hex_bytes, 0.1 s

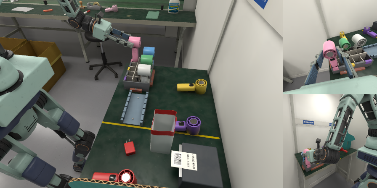R -60 396 782, 92 35 -16, -17 0 -99, 49. Base. Camera 1362, -1 71 71, 100 1 0

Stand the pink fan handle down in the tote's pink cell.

78D80082B800800800B64800800800
